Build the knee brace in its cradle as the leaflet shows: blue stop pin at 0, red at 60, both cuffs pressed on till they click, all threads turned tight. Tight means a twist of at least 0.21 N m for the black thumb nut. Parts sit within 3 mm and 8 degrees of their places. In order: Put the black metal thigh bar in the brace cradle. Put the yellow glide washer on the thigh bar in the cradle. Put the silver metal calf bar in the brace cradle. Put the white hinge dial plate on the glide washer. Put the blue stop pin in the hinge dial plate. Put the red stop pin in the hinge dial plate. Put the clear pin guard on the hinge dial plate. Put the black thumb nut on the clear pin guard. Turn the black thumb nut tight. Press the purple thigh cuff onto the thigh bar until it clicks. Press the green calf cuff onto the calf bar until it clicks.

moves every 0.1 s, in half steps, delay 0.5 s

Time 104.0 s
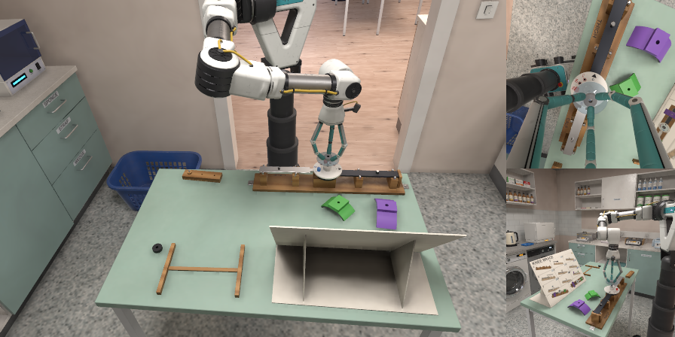C539 R553684483500600500472500404022t500482699i515509699m486509699e474587449

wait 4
R500500504
hold
hold
hold
R500504504502500501500
R501508507
R501512507
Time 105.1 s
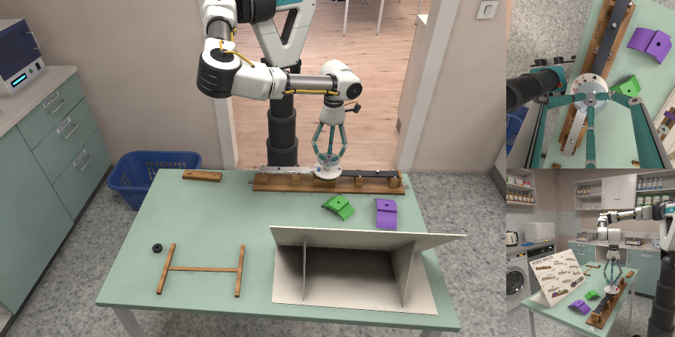C539 R553684483500600499472500404022t500482699i515509699m486509699e475588449

R502514505e504504502
hold
hold
hold
hold
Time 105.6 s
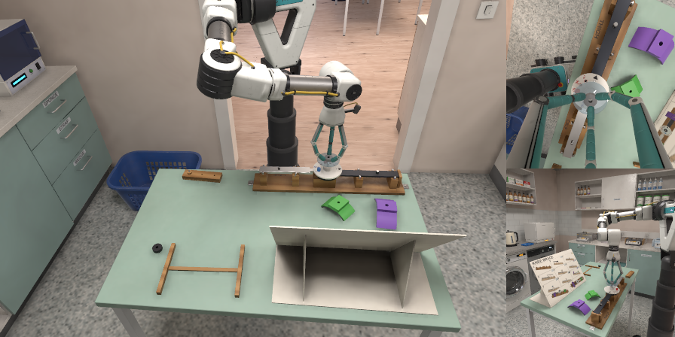C539 R553685484500600500472500404022t500482699i515509699m486509699e475588449

hold
hold
hold
R501510503
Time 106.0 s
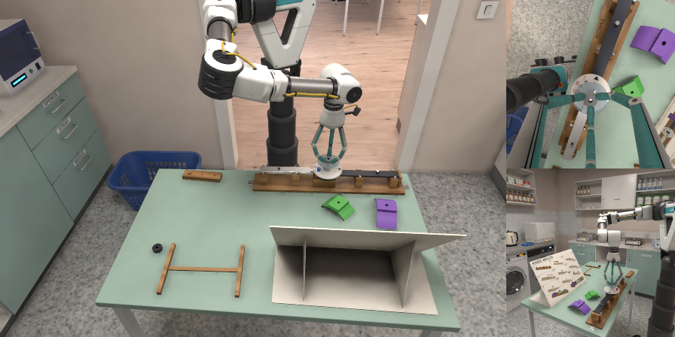C539 R553687484500600500472500404022t500482699i515509699m486509699e476589449

R501522503
R501530503
R501526503
R501520503
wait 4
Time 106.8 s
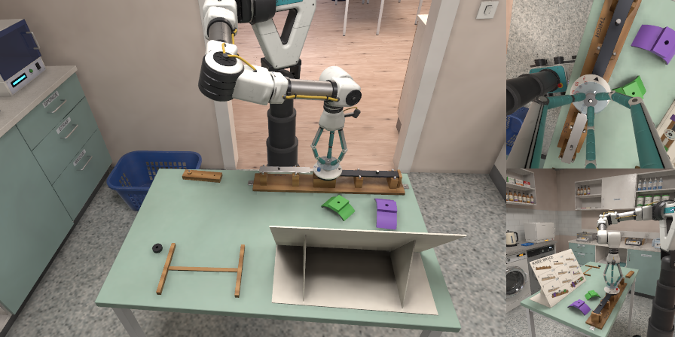C539 R553689484500600500472500404022t500482699i515509699m486509699e476590450

hold
hold
Rt500506498i491494497m509496497
Rt500499500i500500501m500500501
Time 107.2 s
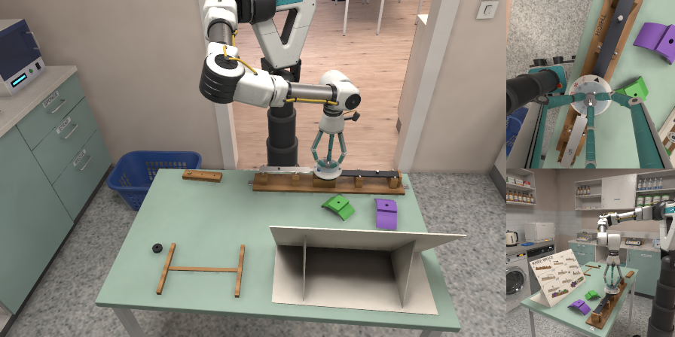C539 R553692484500600500472500404023t500481699i515509699m485509699e476592450

Ri501500500m499500500
Rt500499500i501501500m499501500
Rt500498500i502501500m498501500
Rt500497500i502501500m498501500
Rt500494500i507504500m493504500
Ri508504500m492505500
Ri508504500m492504500
Ri506503500m495503500
hold
Ri502501500m499501500
hold
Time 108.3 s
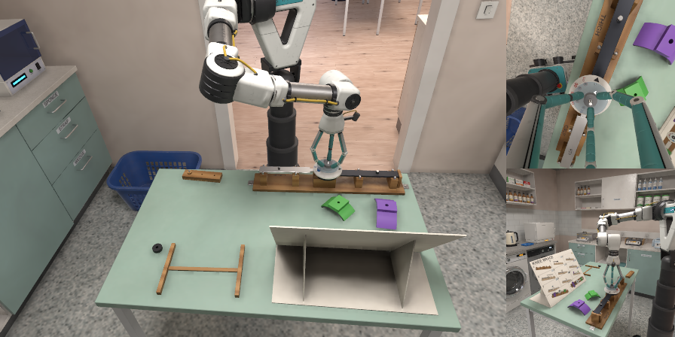C539 R553692484500600500472500404031t500477699i518511699m482511699e476592450

Ri499499500m501500500
hold
Ri498498501m502499501
Ri498498501m502499501
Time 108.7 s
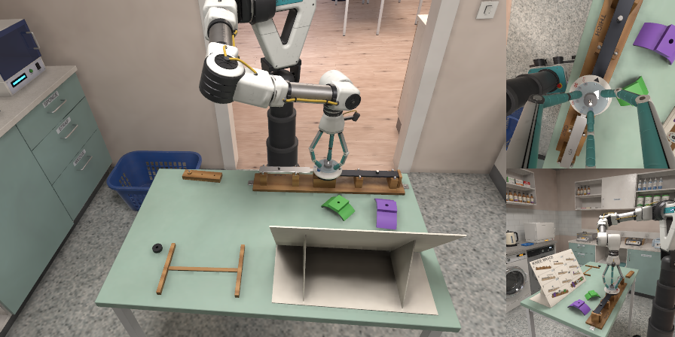C539 R553692484500600500472500404045t500474699i526515699m474515699e476592450

R501498503t500504499i496498499m504498499
R501494503t500515496i482490494m518489494
R496482500t500512497i484491495m516491495
R485462494t500501499i496498499m504497499
R462456482497504497500t500492502i506504502m494504502
R427462468492508492500t500491502i508505502m491505502
R395476455483512484500i508505502m491505502
R369486446471516477500m496502501
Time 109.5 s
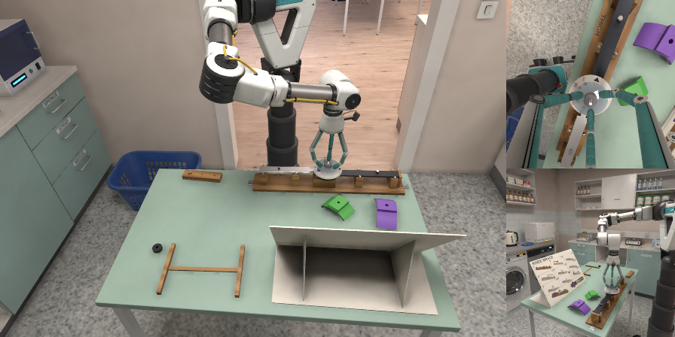C539 R553692484500600500472500404030t500480698i519511698m481511698e476591450

R357494443460518471500
R352498443452522469500
R354502444446524473500e317500572
R356502445445526477500e336506584
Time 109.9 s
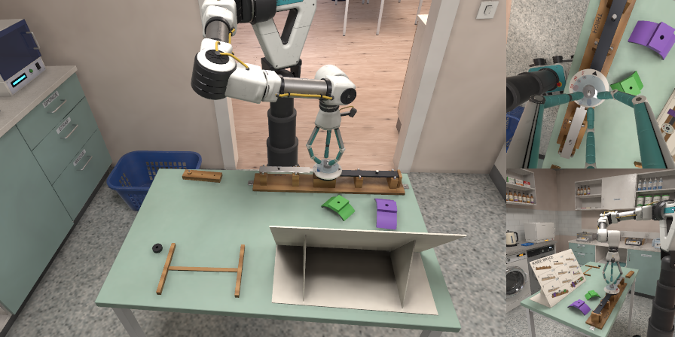C539 R548687481502600499471500404035t500475699i520512698m480512698e469588449

R361504445448528485500
R362504441453530494500
R362504437465532501500
R363506435477534508500
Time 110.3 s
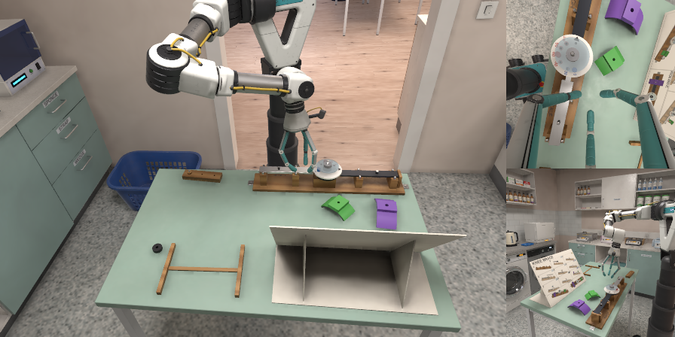C539 R527685471515597480461487409042t500473699i524514699m476514699e439585455

R361508432487534510500
R361510432494534510500e417478587
R360510431501534509500e419474592
R360510431508532508500e428472591
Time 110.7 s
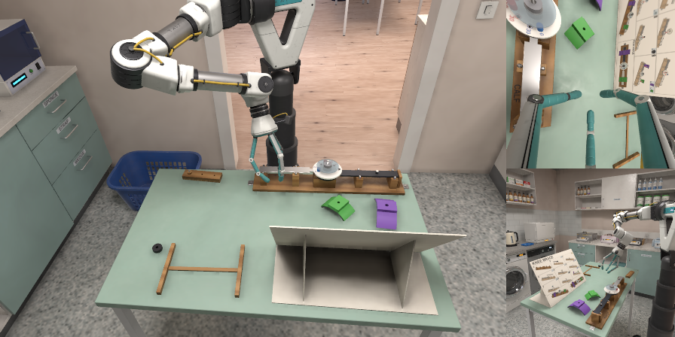C539 R507686461519587454448470420042t500473699i524514699m476514699e415586468

R358512429517532507500
R359512427529530503500
R358514424544530499500
R358514420553528492500
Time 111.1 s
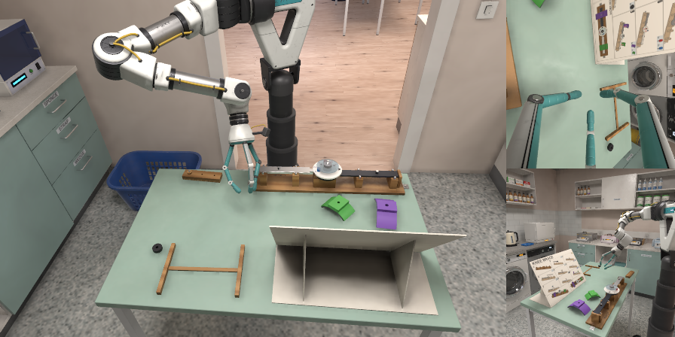C539 R481687448506581441435458437042t500473699i524514699m476514699e400585481

R359516418557526487500
R357522417559524483500
R362528419553522481500
R367538424544520482500
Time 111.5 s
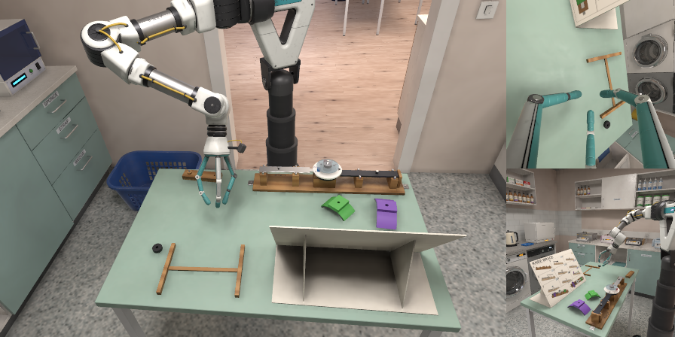C539 R458690438492585447426460446042t500473699i524514699m476514699e390580495

R388546436530516484500
R417554455517512490500
R448548474509508495500e530518458
R474532489
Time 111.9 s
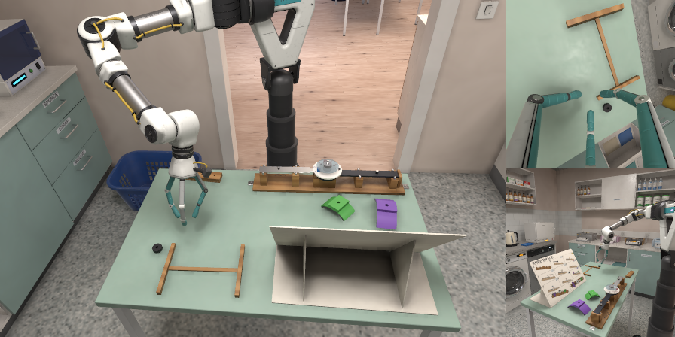C539 R434694427491597477417480448042t500473699i524514699m476514699e387579500

hold
hold
hold
hold
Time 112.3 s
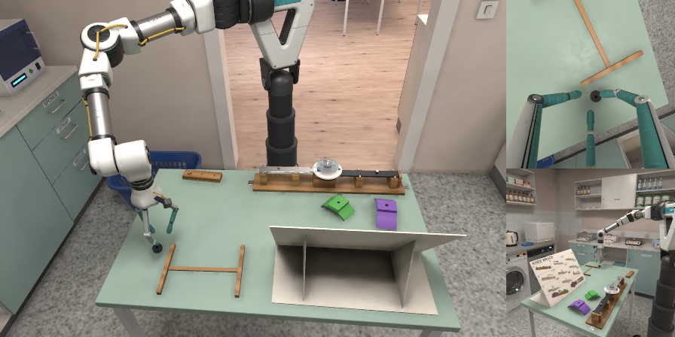C539 R416702418499600499411499454042t500473699i524514699m476514699e392582492

hold
hold
hold
hold
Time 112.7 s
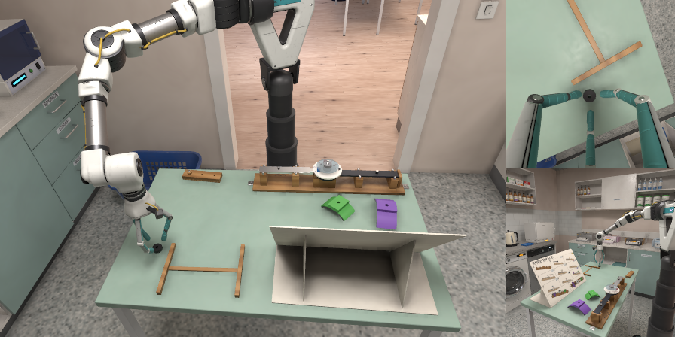C539 R412706416500600501410500456042t500473699i524514699m476514699e394583489

hold
hold
R502496505
hold
hold
R503494503
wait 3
R502512505
R501526507
R501534507
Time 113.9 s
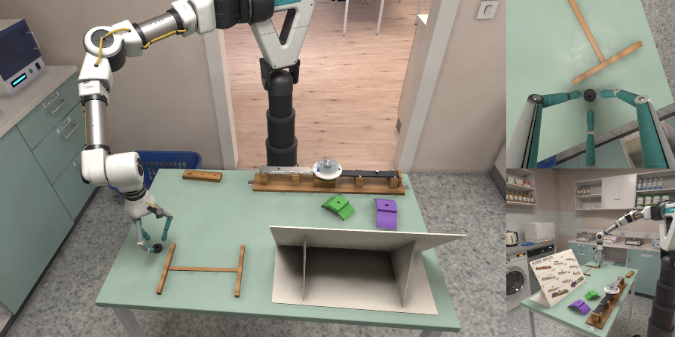C539 R412706417500600500410500456042t500473699i524514699m476514699e394583489

R501532507498502499500
R502528505
R502524505
hold
R501506503
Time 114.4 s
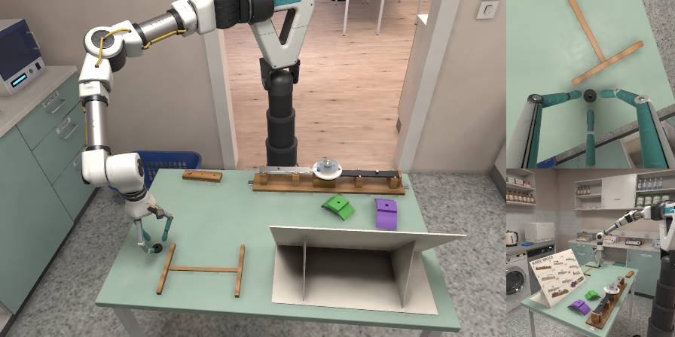C539 R412708417500600500410500456042t500473699i524514699m476514699e395583488

hold
Rt500502500i498499500m502499500
Rt500508500i493496500m507496500
Rt500503500i499499500m501499500
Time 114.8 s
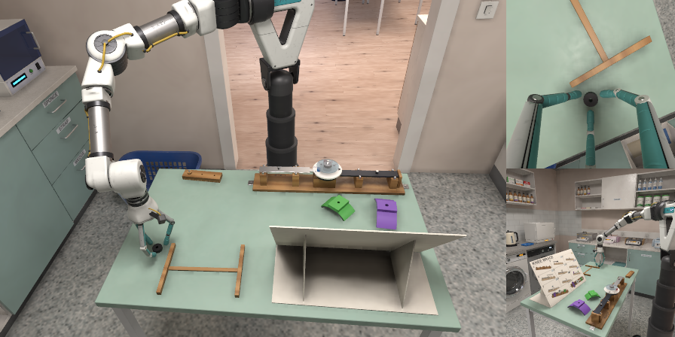C539 R412713417500600500410500457042t500473699i524514699m476514699e396585487

Rt500506499i493496498m508496498
Rt500502500i499499500m502499500
Rt500504501i497498501m503498501
Rt500501500i499500500m501500500
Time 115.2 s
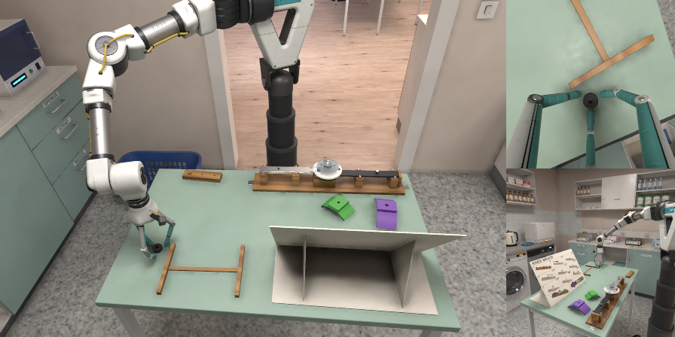C539 R412714417500600500410500457042t500473699i524514699m476514699e396586487

Rt500508497i489494496m511494496
Rt500516494i480488492m520488492
Rt500519493i476486490m524486490
Rt500517494
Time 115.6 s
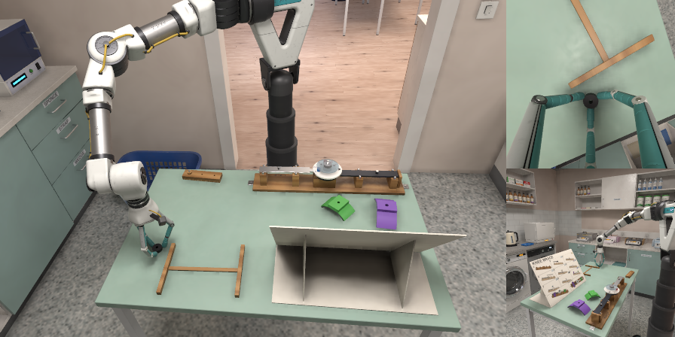C539 R412714417500600500410500457028t500480699i518510698m483510699e396586487

hold
hold
R510474506500494500500
R524452514500488500500
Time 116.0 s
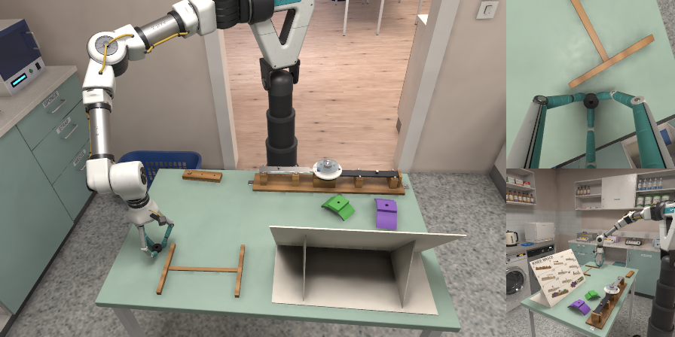C539 R412714417500600500410500457024t500482698i517510698m484510699e396586487

R555432529500478500500
R586426544500468500500
R613430557500456500500
R629436564501448503500
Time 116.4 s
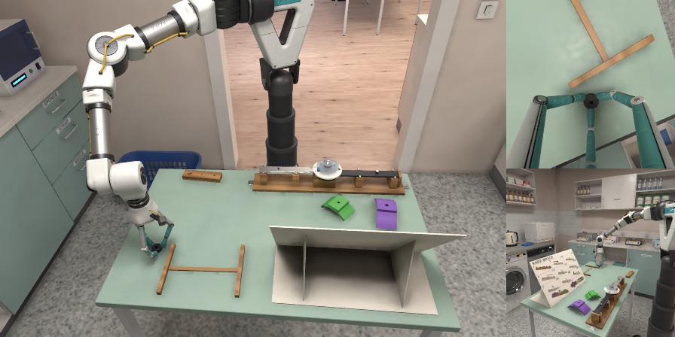C539 R412714417500600500410500457023t500483698i516510698m485510698e396586487

R636446569501440503500
R640450571502434501500e508488486
R642456571502430501500e517488475
R643458572503426499500
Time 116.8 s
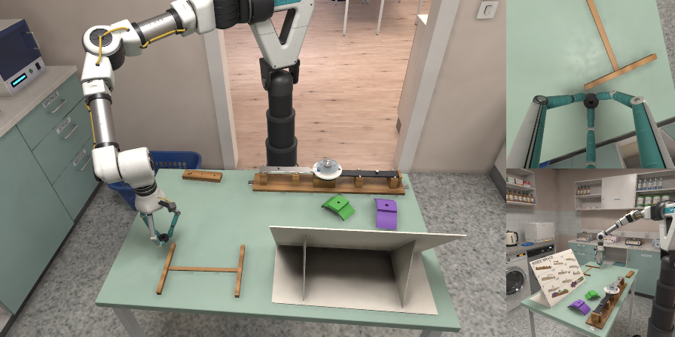C539 R421705421500600499416500446023t500483698i516510698m485510698e393583490

R643462572502422501500
R643464574502420501500
R643466574500418500500m522485490
R643468574501416498500e559490436
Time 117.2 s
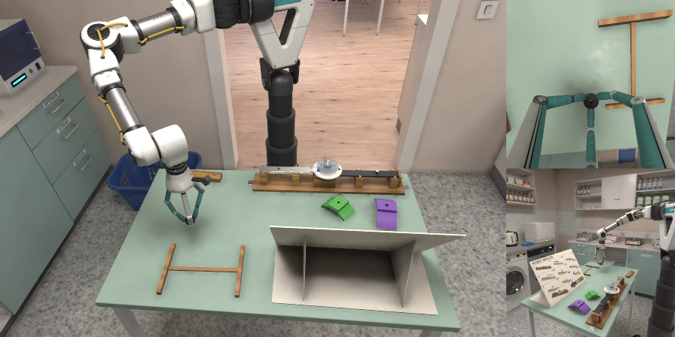C539 R442697431499600499438499422023t500483698i517510698m485510698e392580491

R644470575501414498500
R643472574503414499500
R644474575502416501500
R644476575502418501500
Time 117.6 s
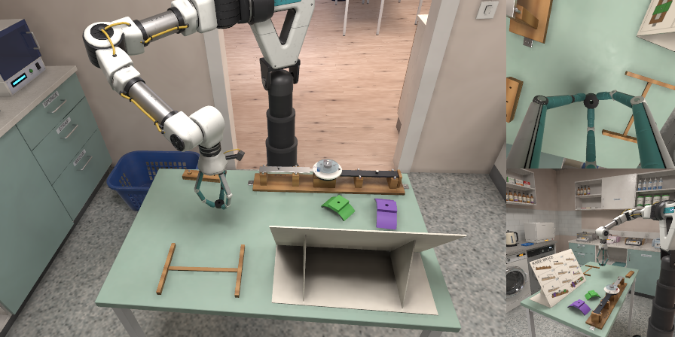C539 R465691442499600500476499403023t500483698i517510698m485510698e397579485

R644476575500418500500e621492422
R644478575501420498500e631492429
R644480575501424498500e640490434
R646482575503428499500
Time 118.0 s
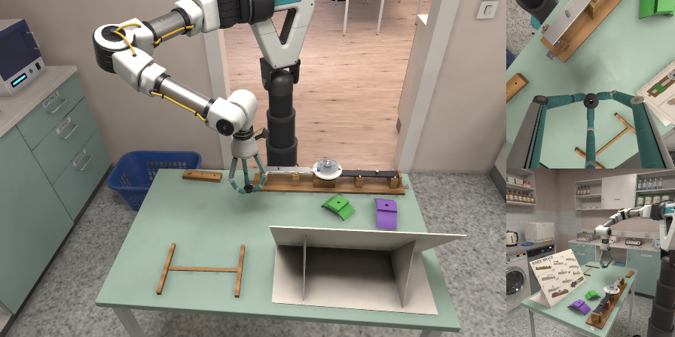C539 R488687453500600499522500403023t500483698i516510698m484509698e408577473

R646486575503432499500
R646488575501436498500
R643494574500442500500
R637500572500450500500
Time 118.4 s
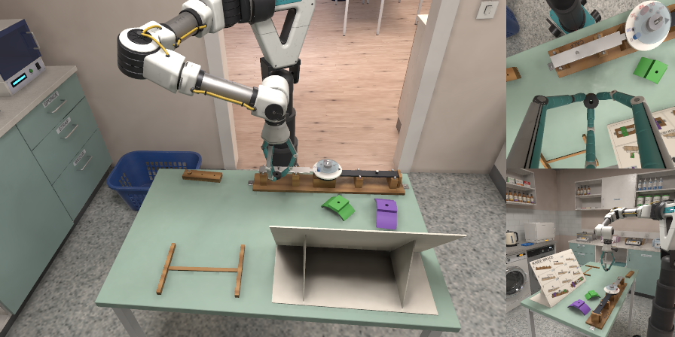C539 R510683463499600499562500422023t500483698i516510698m484509698e427576460

R614514560500460500500
R585526546501472498500
R549524529
hold
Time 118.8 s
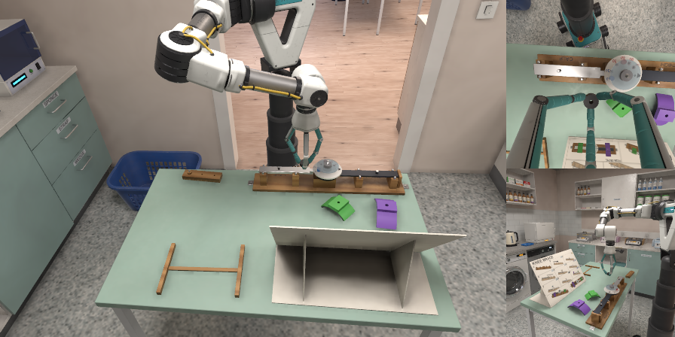C539 R534682475500600500587501450023t500483698i516510698m484509698e453576450

R508504506499498497500
hold
Ri477487491m522486491
hold
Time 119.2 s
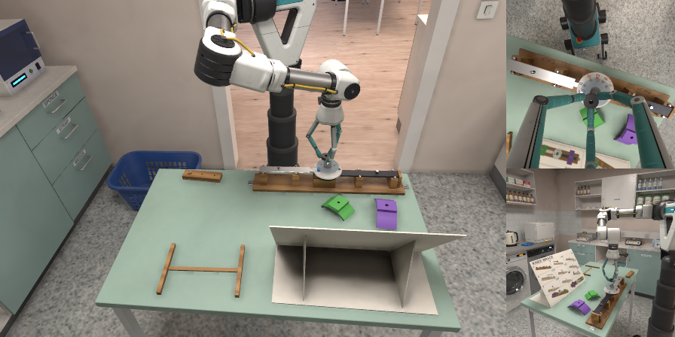C539 R551684483499600500595501470023t500483698i516510698m484509698e475580449

hold
hold
hold
hold
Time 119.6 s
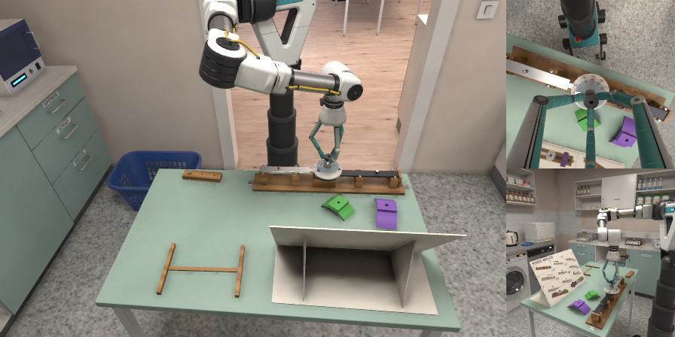C539 R553685484500600500596500471023t500483698i516510698m484509698e478581449

hold
R499500502
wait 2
R499504502499498502500
R499512502
R499516502
R501518503
R501512503
hold
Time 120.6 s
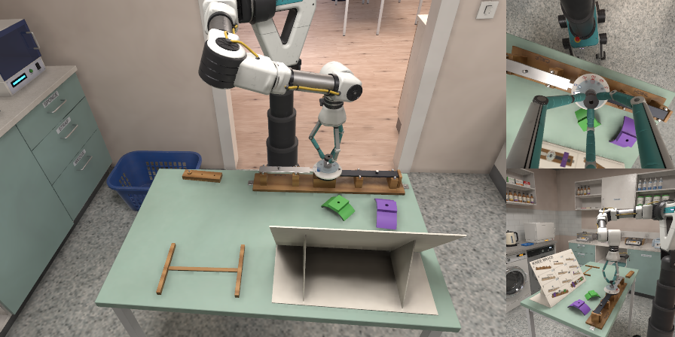C539 R553686484500600500596500471023t500483698i516510698m484509698e478581449

hold
hold
hold
hold
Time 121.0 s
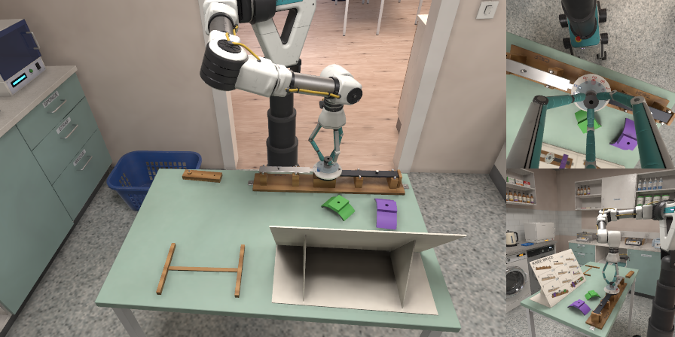C539 R553688484499600500596501472023t500483698i516510698m484509698e479583449

hold
R502502501500524500500e498498499
R502502501500552500500
R501502503500590500500
R501502503498620499500
R501502503498640499500
R501502503498648499500
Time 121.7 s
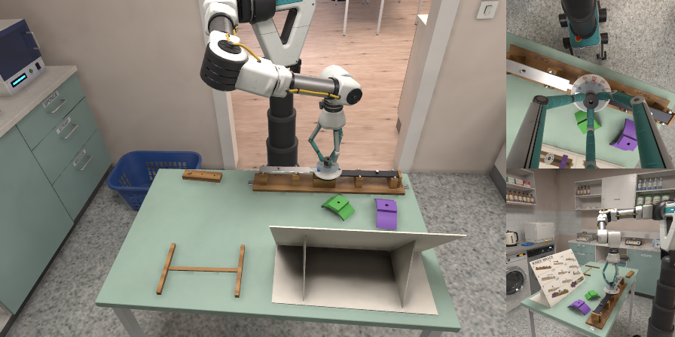C539 R553688484499600500596500472023t500483698i516509698m484509698e479583449

R501502503500652500500
R501502503500652500500
R501502503500652500500
R501502503500652500500
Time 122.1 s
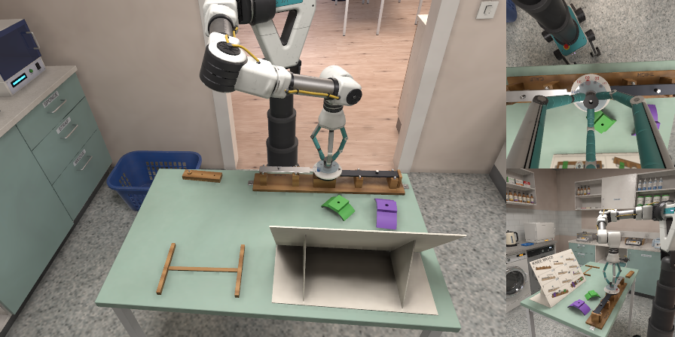C539 R553688484500600500573500431023t500482698i517509698m485509698e478584449

R501502503500652500500e487526505
R501502503499654502500
R501502503497654501500t500517494i476489491m520486492
R501502503497654501500
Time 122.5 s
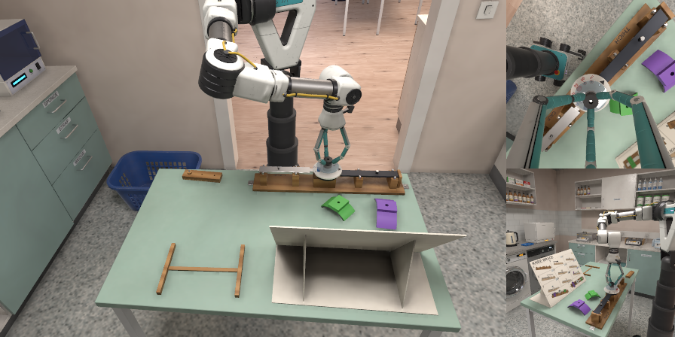C539 R553689484500600500500500400023t500482698i517509698m485509698e477588449

R501502503498652499500
R499502502498652499500
R499502502500652500500
R499502502500652500500e488530508
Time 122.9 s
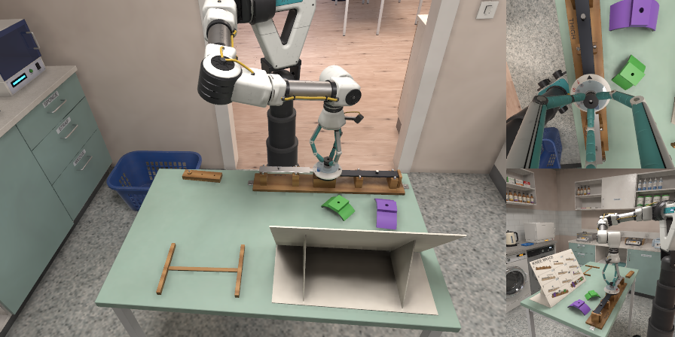C539 R553689484500600500427500432023t500482698i517509698m485509698e475592450

R499502502500652500500
R501502503498654499500
R501502503497654501500
R501502503499654502500
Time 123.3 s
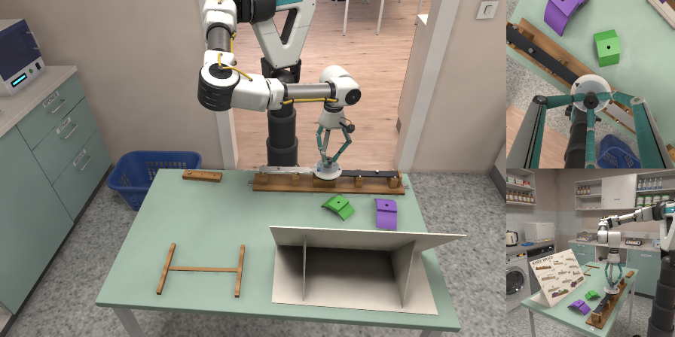C539 R553689484500600500400500507023t500483698i516510698m484509698e473597451

R501502503500652500500
R501502503500652500500
R501502503498652499500
R501502503498650499500e489536515
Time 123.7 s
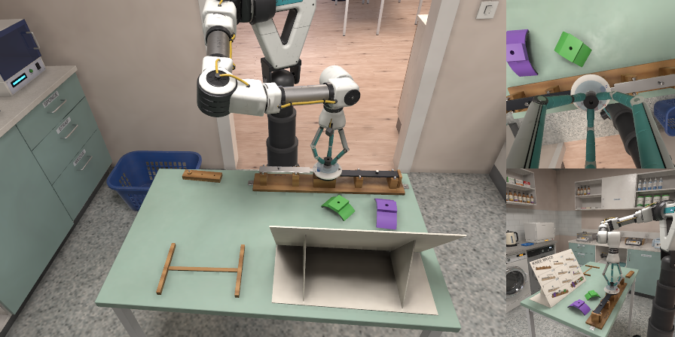C539 R553689484500600500438500578023t500483698i516510698m484509698e472602452

R501502503498632499500
R501502503500606500500
R501502503500570500500
hold
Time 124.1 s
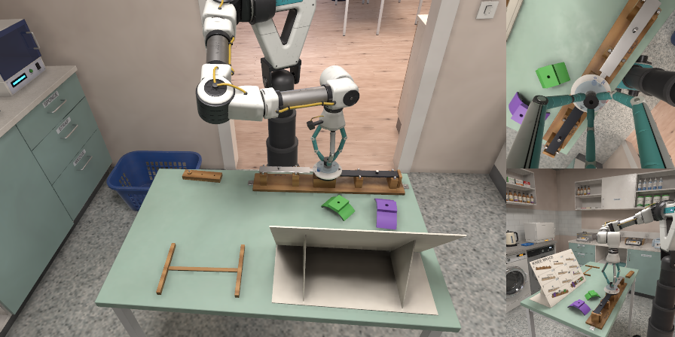C539 R553689484500600500515500599023t500483698i516510698m484509698e470609454

hold
hold
hold
Ri477487490m521486491
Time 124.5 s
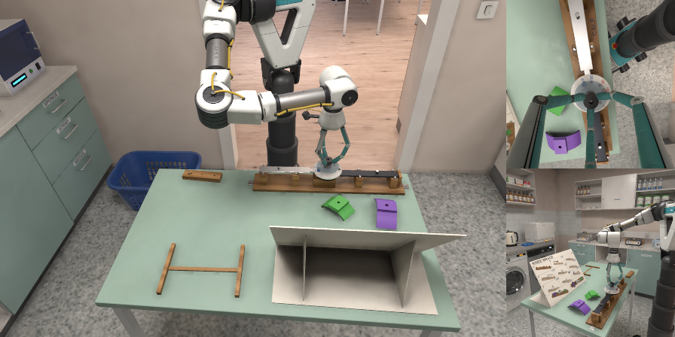C539 R553689484500600500574500567023t500483698i516510698m484509698e469614456

Rt500513496i483490494m516490494
Rt500504498i494497498m506496498
Rt500499500i500501500m499500500
Rt500499500i501501500m499501500
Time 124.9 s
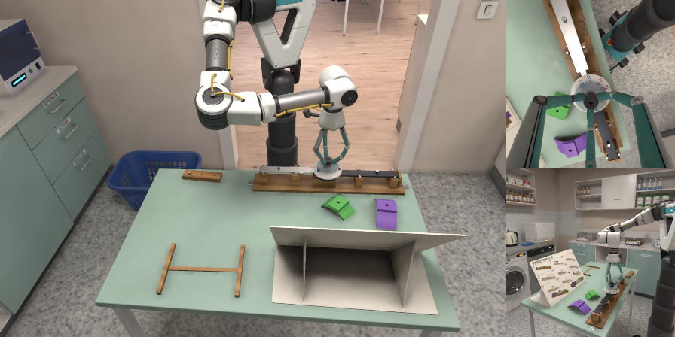C539 R553689484500600500581500559023t500483698i516509698m484509698e468615457

Rt500499500i501501500m498501500
Rt500498500i501501500m498501500
Rt500498500i501501500
hold
R501498503500496500500t500498500i502501500m498501500
R501498503500474500500t500498501i502501501
R501498503499446502500t500497502m498501501
R501498503499408502500t500498501i501500501
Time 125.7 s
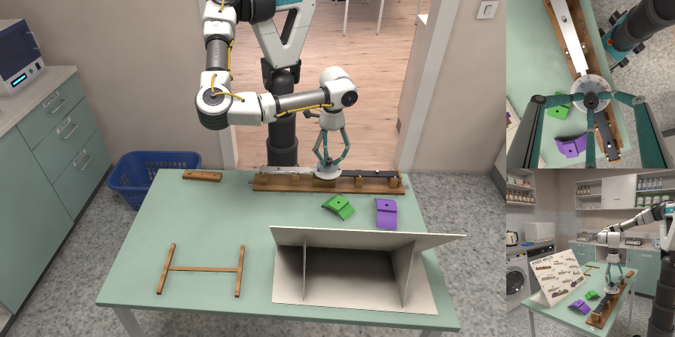C539 R553689484500600500581500558030t500479698i519511699m481511699e468616457

R501498503500378500500i501500500
R501496503500358500500m499500500
R501498503500348500500
R501496503500344500500t500499500e507454483
R501498503502344501500
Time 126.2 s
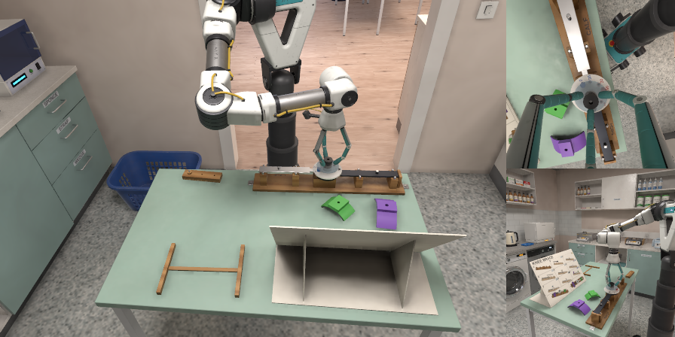C539 R553689484500600500574500567035t500476699i521513699m479512699e469615457

R501498503502344501500
R501498503502344501500
R501496503500344500500
R501496503500344500500
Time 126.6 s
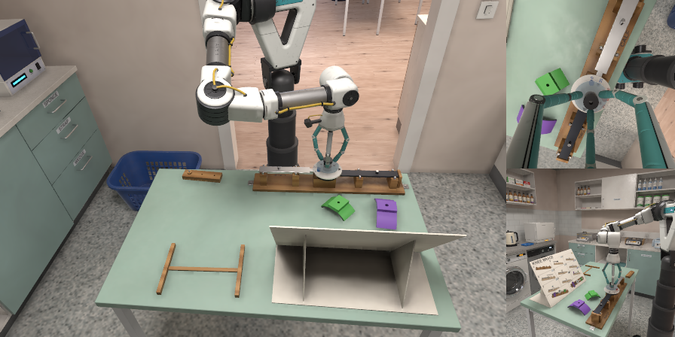C539 R553689484500600500513500599037t500475699i522513699m478512700e470610455

R501496503500344500500e506458490
R501498503500342500500
R501498503500342500500
R501498503502342501500
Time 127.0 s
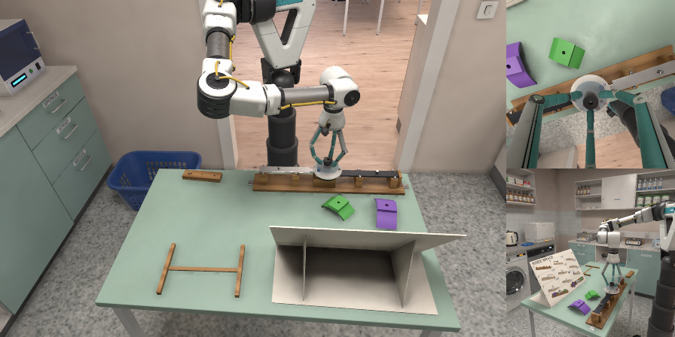C539 R553689484499600500442500582038t500474699i522513699m478512700e472603452

R501498503502344501500
R501498503502344501500
R501498503500344500500
R501496503500344500500
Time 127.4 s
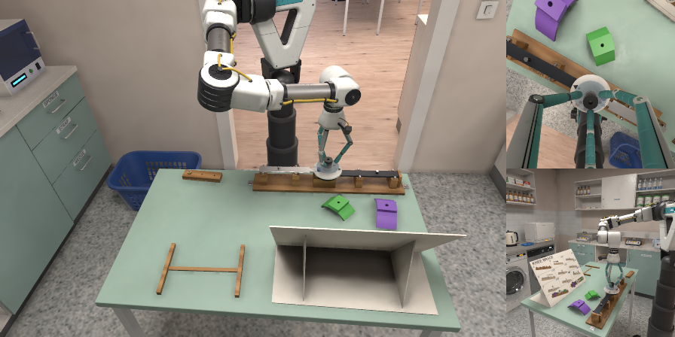C539 R553689484500600500400500500038t500474699i522513699m478512700e473597451

R501498503500342500500
R501496503502342501500e508470497
R501498503502342501500
R501496503502344501500
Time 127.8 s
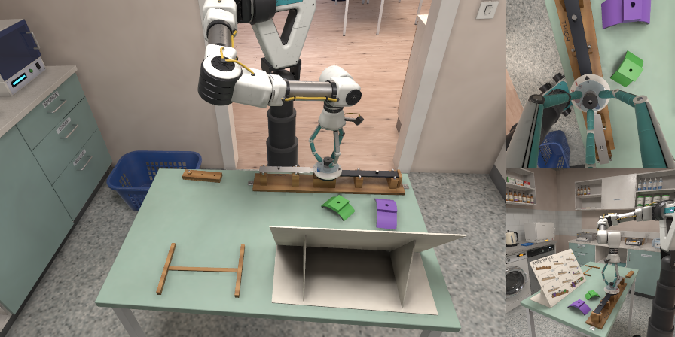C539 R553689484499600500427500432038t500474699i522513699m478512700e475592450

R501498503500344500500
R501498503500348500500
R501498503500366500500
R501498503500390500500t500502500i498499500m503499500
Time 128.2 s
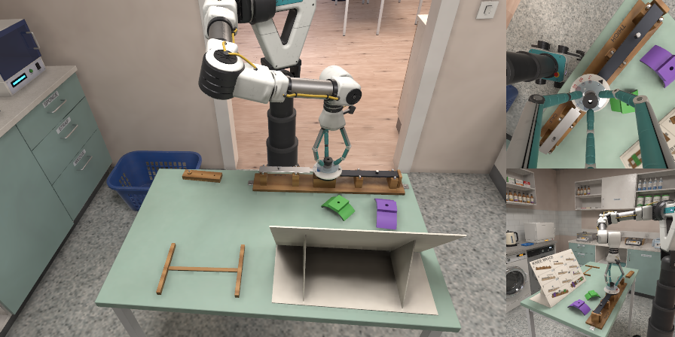C539 R553689484500600500504500400038t500474699i522513699m478512700e477588449

R501498503499430502500t500508500i496498500m505498500e505482498
R501498503499462502500t500504500
Rt500504500i496498500m504497500
Rt500504500i496498500m504498500
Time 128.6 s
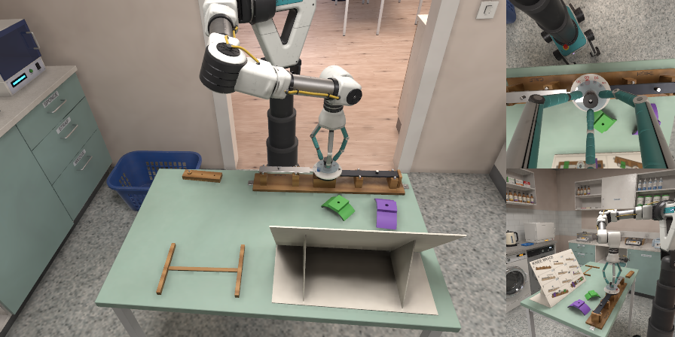C539 R553688484500600500584500446038t500474699i522513699m478512700e478584449

Rt500501500i500499500m501500500
Rt500507498i491494497m510494497
Rt500514495i481489493m519488492
R501498503500504500500t500520492i474485489m526485488
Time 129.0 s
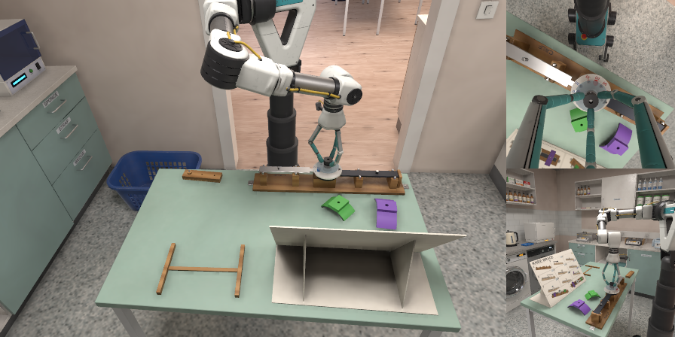C539 R553689484500600500600500491029t500480699i519511699m482511700e480581449

R501498503500526500500
R501498503500554500500
R501498503500594500500t500518494m524485489
R501498503498626499500i474487489m523484489
R501498503498648499500
